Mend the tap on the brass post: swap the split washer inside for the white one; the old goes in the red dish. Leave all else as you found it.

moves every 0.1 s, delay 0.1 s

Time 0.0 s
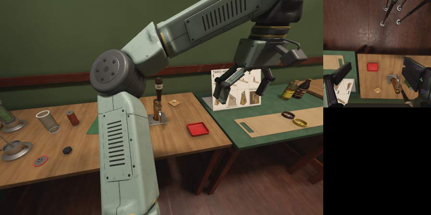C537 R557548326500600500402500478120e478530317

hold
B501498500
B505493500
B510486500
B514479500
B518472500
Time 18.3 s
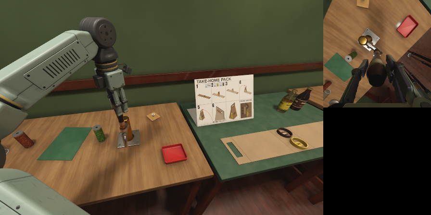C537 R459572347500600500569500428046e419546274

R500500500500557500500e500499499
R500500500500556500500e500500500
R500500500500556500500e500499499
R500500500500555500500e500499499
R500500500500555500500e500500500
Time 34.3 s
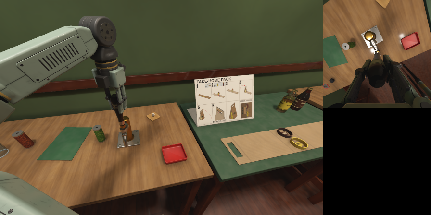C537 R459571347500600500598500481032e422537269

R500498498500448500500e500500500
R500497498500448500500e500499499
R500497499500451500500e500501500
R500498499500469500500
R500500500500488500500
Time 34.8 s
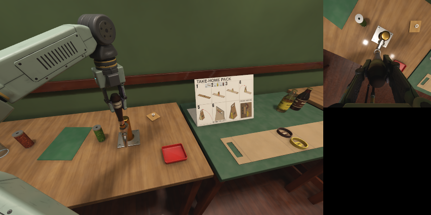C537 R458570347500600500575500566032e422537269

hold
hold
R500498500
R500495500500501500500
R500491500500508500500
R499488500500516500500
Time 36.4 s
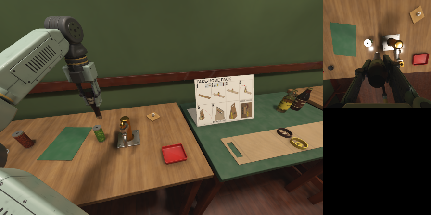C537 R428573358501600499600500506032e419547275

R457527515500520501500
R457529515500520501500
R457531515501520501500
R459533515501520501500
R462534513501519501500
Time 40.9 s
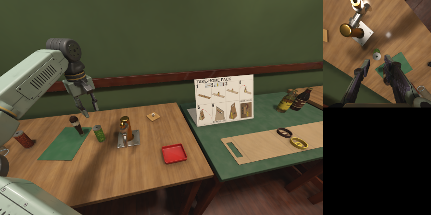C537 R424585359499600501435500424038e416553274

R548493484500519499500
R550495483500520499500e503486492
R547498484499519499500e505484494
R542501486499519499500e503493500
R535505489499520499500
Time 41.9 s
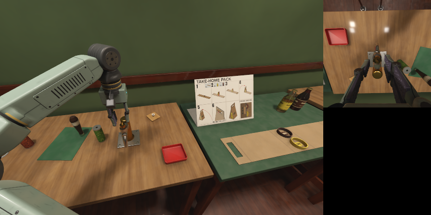C537 R459588347500600501401500487038e415553272

R500514500500515500500e500495494
R499509499500507500500e500496495
R500505500
R500502500500500500500
hold
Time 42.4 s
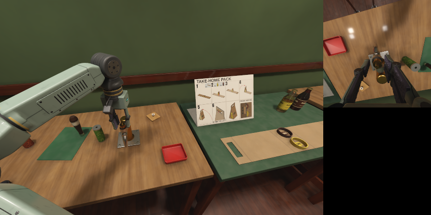C537 R459594347500600500400500504038e415554271

hold
hold
R500500500500500500462
R500500501
hold
R500501500
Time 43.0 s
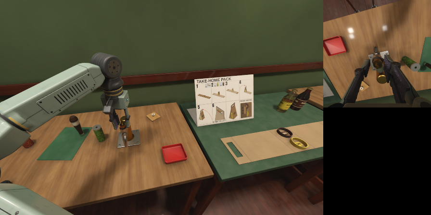C537 R459594347500600500400500504033e415554271

hold
hold
hold
hold
R500500500500496500500
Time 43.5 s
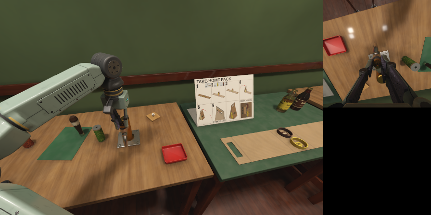C537 R459594347500600500400500504020e415554271

R500500500500490500500
R500500500500481500500
R500500500500472500500
R500500500500463500500
R500500500500454500500
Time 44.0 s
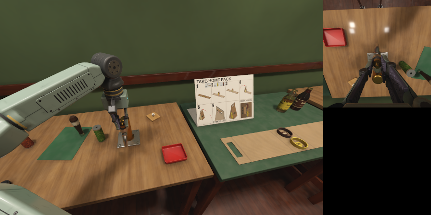C537 R459594347500600500402500479020e415551270

R500500500500448500500e503490496
R500500500500448500500e502494498
R499500500500448500500e500500500
R499500500500447500500e500498499
R499500500500445500500e499502500
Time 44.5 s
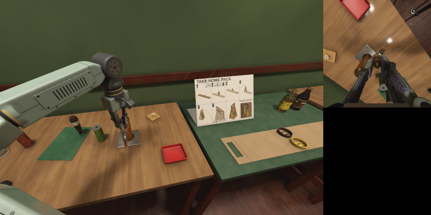C537 R459594347500600500455500411020e417547268

R500500500500447500500e500499499
R500500500500447500500e499502500
R500500500500447500500e500498498
R499500499500448500500e499502499
R500500499500446500500e500498498
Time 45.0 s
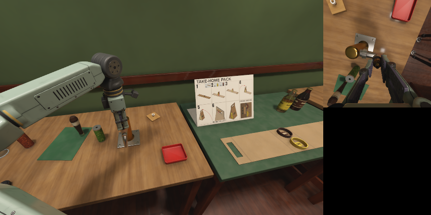C537 R459594347500600500549500413020e417547269

R500500499500446500500e499502500
R500500499500447500500e501498499
R500500499500447500500e500501500
R500500499500445500500e501498499
R500500499500447500500e499502501
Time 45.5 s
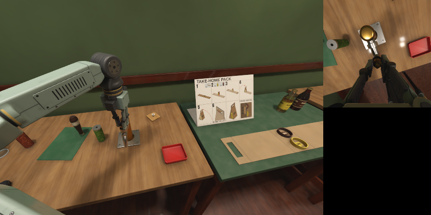C537 R458594347500600500600500493020e417546268

R500500499500447500500e501498500
R500500499500447500500e500501501
R500500499500446500500e501498500
R500500500500447500500e500501501
R500500500500446500500e501498500
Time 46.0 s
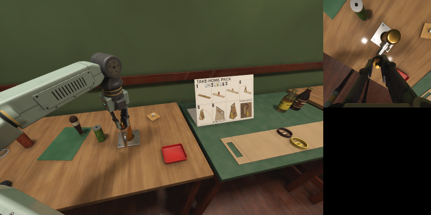C537 R458594347500600500563500578020e417546268

R500499500500447500500e500501501
R500499500500447500500e501498499
R500499500500446500500
R500498500500447500500e502494499
R500498500500459500500
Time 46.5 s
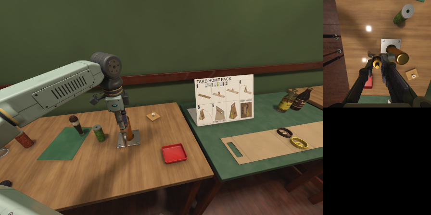C537 R459593347500600500469500595020e418544267

R500498500500478500500e500501501
hold
hold
hold
R500499500500500500511
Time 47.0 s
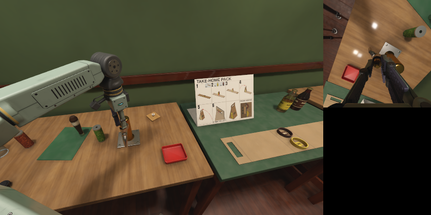C537 R459593347500600500437500577020e418544267

R500500500500504500500
R500500500500523500500
R500501500500544500500
R500501500500554500500
R500501500500555500500
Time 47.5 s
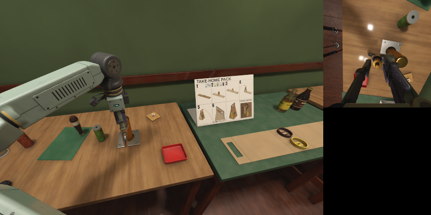C537 R459593347500600500474500597031e417548268

R500500500500556500500
R500500500500557500500e498507503
R500500500500556500500
R500500500500557501500e501499502
R500501500500557500500e500501501
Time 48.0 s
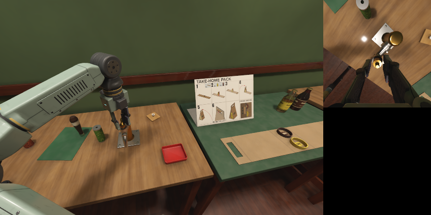C537 R459593347500600500569500573031e414555271

R500500500500556500500e501496499
R500500500500556500500e500501501
R500500500500557500500e501497499
R500500500500556500500e500501500
R500500500500556500500e501497499
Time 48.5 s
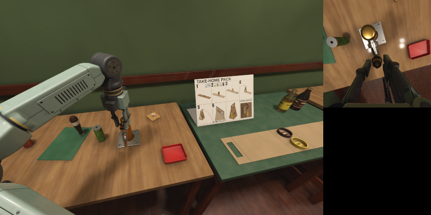C537 R459594347500600500598500479031e415554271

R500500500500557500500
R500500500500556500500e500500500
R500500500500555500500e500499500
R500500500500557500500e500497498
R500500500500556500500e500500500
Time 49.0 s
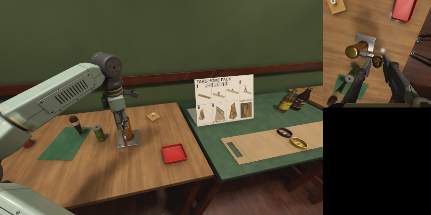C537 R459594347500600500533500405031e415555271

R500500500500557500500e501498500
R500500500500556500500e500500500
R500500500500556500500e499504501
R500500500500556500500e500501500
R500500500500556500500e500500500
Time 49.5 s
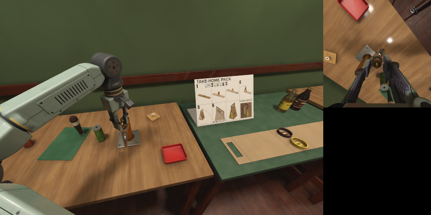C537 R459593347500600500436500423031e415555271

R500500500500556500500e500498499
R500500500500557500500
R500500500500555500500e498513506
R500500500500552500469e500502501
R500500500500533500500e501493497
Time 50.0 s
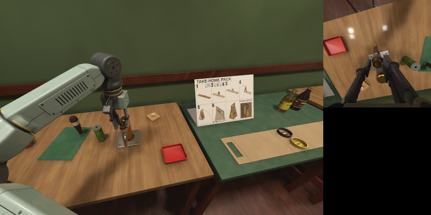C537 R459593347500600500401500514031e414557272

R500500500500509500500
R500500500500480500500
R501500500500458500500
R500500500500447500500
R500500500500447500500e507477491
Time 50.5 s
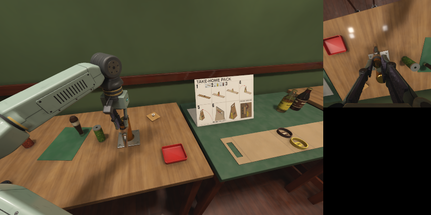C537 R459594347500600500400500494021e415553271

R500500500500446500500e507479493
R500500500500445500500e503492498
R500500500500446500500e502497501
R500500500500447500500e501500502
R500500500500446500500e499503502
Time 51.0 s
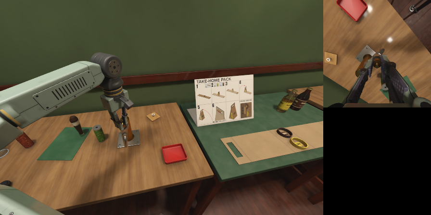C537 R459593347500600500450500414020e417546268

R500500500500446500500e499502500
R500500500500446500500e500501501
R500500500500446500500e501499500
R500500500500446500500e500500501
R500500500500445500500e500499499
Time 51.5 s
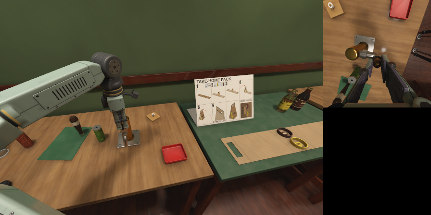C537 R459593347500600500544500410020e417546268

R500500500500446500500e500500500
R500500500500446500500e501499500
R500500500500446500500e500500500
R499500500500446500500e500498499
R500500500500447500500e500500500
